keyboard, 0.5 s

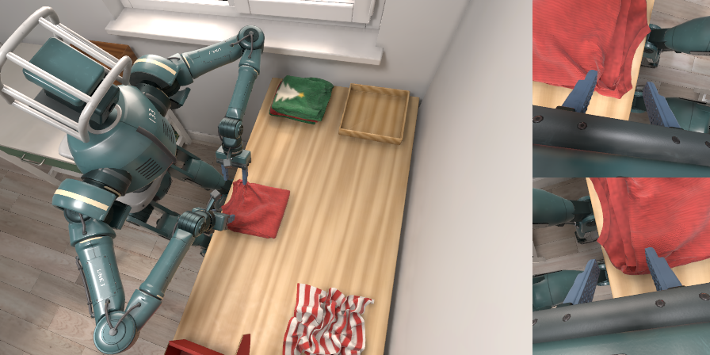R -292 972 331, 14 90 41, 95 -1 -30, 62. L -251 970 466, -13 90 -41, -95 1 30, 62. Base. Camera 1045, -13 89 43, 99 14 0

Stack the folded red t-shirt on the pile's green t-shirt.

R> d1 f7 s3 i4 e1 l4 L> f7 s1 i8 q1 l5
